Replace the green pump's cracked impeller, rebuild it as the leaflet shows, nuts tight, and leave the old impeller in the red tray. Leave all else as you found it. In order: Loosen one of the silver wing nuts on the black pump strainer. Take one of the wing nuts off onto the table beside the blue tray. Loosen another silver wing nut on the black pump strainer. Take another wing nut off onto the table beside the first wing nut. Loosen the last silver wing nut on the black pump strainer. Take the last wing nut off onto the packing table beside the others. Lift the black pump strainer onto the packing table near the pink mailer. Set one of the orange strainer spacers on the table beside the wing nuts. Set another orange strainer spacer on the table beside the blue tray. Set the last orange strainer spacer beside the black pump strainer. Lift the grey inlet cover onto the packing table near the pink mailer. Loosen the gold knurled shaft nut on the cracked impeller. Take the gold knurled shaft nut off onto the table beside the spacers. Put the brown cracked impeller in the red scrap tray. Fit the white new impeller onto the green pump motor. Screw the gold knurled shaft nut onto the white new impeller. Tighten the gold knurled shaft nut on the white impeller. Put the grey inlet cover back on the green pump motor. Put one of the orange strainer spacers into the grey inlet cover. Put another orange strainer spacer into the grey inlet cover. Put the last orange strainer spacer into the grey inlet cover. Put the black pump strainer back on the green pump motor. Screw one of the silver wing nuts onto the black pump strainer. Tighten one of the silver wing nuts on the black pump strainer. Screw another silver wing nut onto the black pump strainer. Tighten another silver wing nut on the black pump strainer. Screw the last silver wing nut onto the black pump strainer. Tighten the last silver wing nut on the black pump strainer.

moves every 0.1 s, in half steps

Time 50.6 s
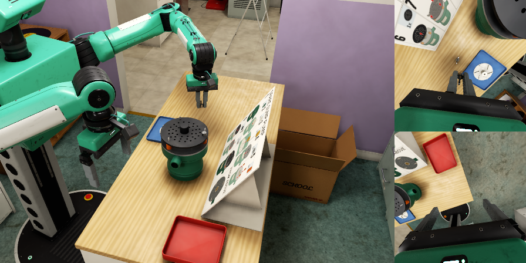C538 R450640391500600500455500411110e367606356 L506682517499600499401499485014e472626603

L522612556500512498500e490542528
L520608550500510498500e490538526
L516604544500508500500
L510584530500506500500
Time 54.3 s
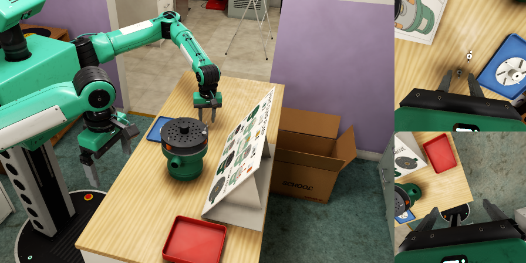C538 R450640392500600500455500411110e367606356 L512703527500600500400500495040e470636610

L496382450500508500500e518452462
L494380434500512502500
L494380426500516500500
L494384424500516500500
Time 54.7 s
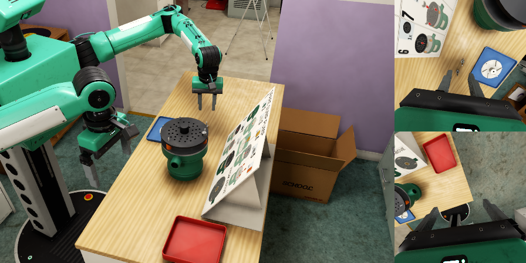C538 R450640391500600500455500411110e367606356 L511679514500600500400500504040e474626601

L494394416500516500500e526446420
L491406402500518500500
L489430384500518500500
L489452374500518500500
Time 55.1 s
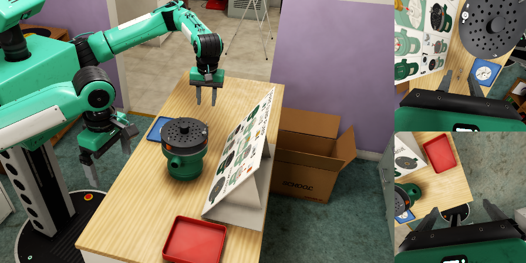C538 R450640391500600500455500411110e367606356 L509662492499600500401499517040e479616583

L489472370500516500500e521474374
L489482376500512498500e513478378
L489490396500510498500e507486396
L494498422
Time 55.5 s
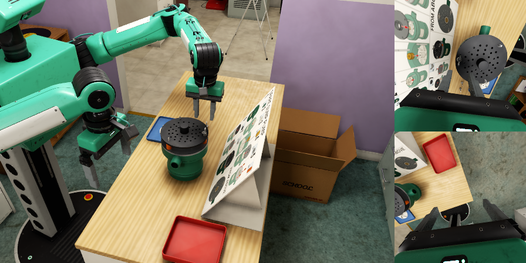C538 R450640391500600500455500410110e367606356 L507658468500600501403499525040e482611559

L496510454
L498518478498502500500
L498516496
hold
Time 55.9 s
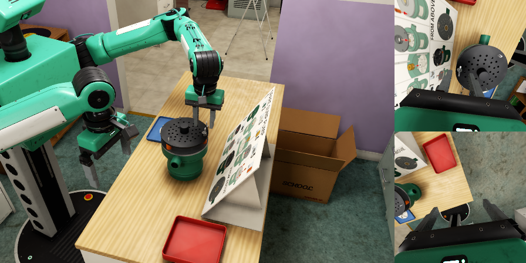C538 R450640391500600500455500410110e367606356 L507661463499600500403499526040e482613552

L498498502
hold
hold
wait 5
L498498504
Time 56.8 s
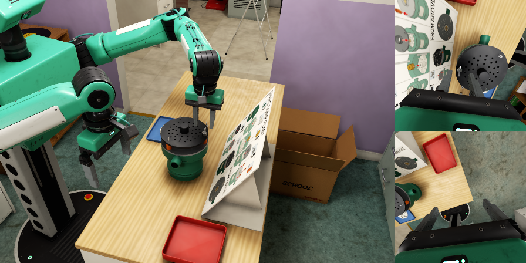C538 R450640391500600500455500411110e367606356 L507661463500600500403500526040e482613553

hold
hold
hold
L498514502500498498500
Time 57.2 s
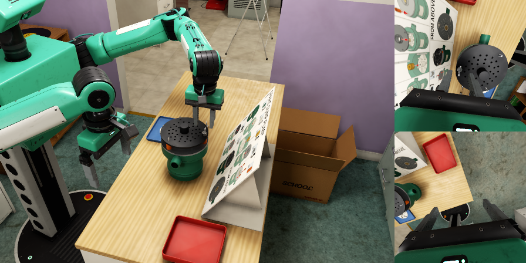C538 R450640391500600500455500411110e367606356 L507661464500600500403500526040e482613553

L500528502500496498500
L500536502
L500534502
L498530502
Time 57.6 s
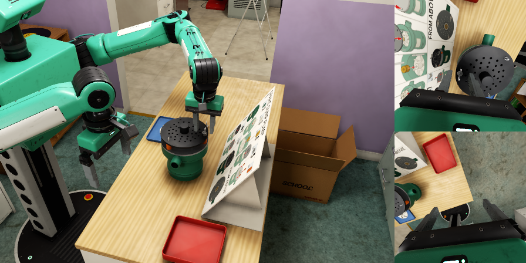C538 R450640391500600500455500411110e367606356 L507668463500600500403500524040e483616553

L498520502
hold
hold
L498498502500498500460
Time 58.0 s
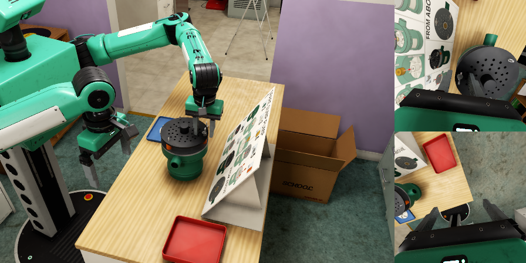C538 R450640391500600500455500411110e367606356 L507671463500600500403500524040e484618553

hold
hold
hold
L498500502
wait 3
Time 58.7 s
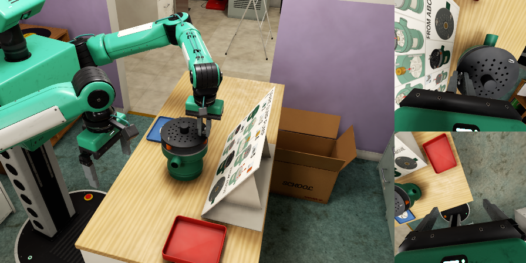C538 R450640391500600500455500411110e367606356 L508671463500600500403500523014e484618553

L498500502500452500500e496490498
L498498502498404500500
L498500502498382498500e494482496
L498500502498380498500
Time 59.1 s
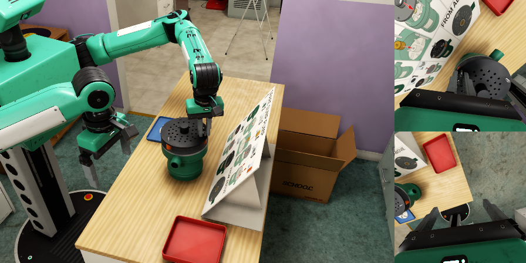C538 R450640391500600500455500411110e367606356 L507671463500600500405500470014e483615553

L498500502500378500500e494484492
L498498504500384500500
L498500504500426500500
hold
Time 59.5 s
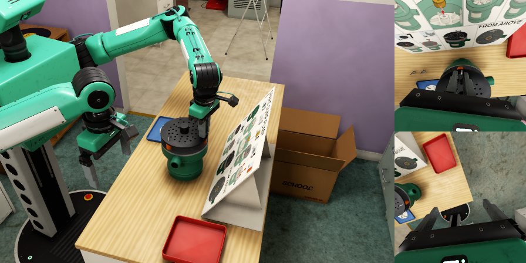C538 R450640391500600500455500411110e367606356 L507671463500600500450500413014e482612553

hold
hold
L498498502500500500500
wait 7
L498498502500500500530
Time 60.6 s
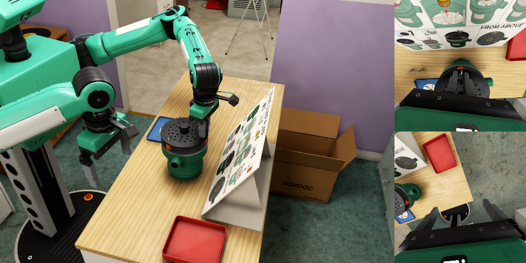C538 R450640391500600500455500411110e367606356 L507671463500600500452500412014e482612553

hold
hold
hold
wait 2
L498486502
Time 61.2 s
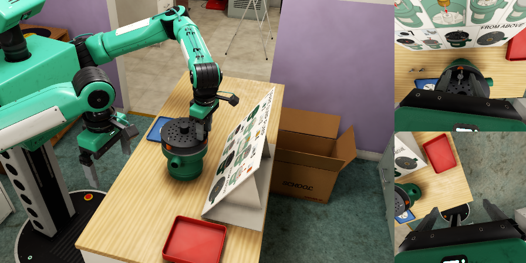C538 R450640391500600500455500411110e367606356 L507671463500600500452500412044e482612553

L502478504
L520480506
L538492508
L542498518
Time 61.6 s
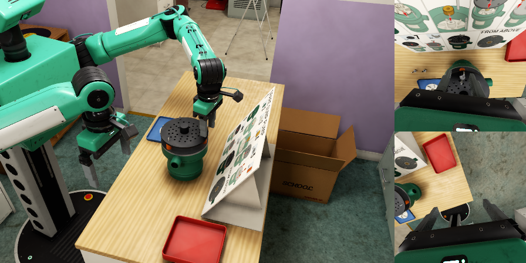C538 R450640391500600500455500411110e367606356 L511668464500600500452500412044e482611552

L532498532
L510498542
L492498544500500498500e498498536
L476498538e496494534
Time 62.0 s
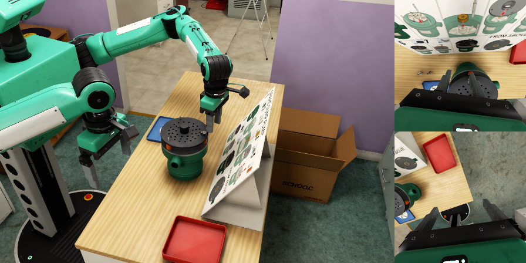C538 R450640391500600500455500411110e367606356 L515668471500600500452500412044e482612558

L466498528e496494526
L458498512e496494514
L458498496
L466498476
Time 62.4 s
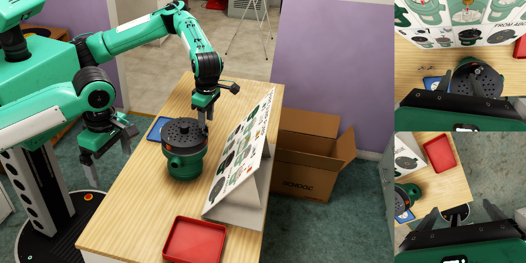C538 R450640391500600500455500411110e367606356 L508668474501600500452500412044e481610563

L478498462
L500498460
L520498466
L534498476
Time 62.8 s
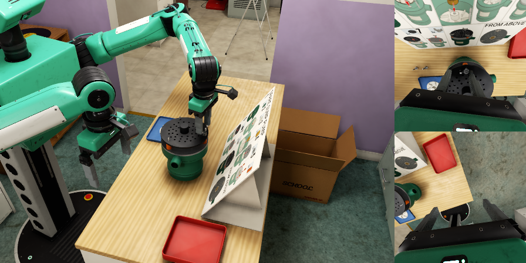C538 R450640391500600500455500410110e367606356 L507668467500600500452500412044e481611556

L540498486
L538498506e502504488
L530498526
L512498542
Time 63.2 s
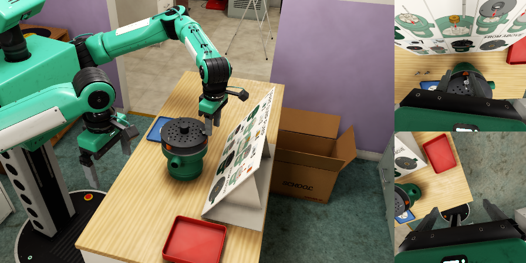C538 R450640391500600500455500411110e367606356 L515668466500600500452500412044e482612554

L496498546
L480498540
L468496526
L458496512
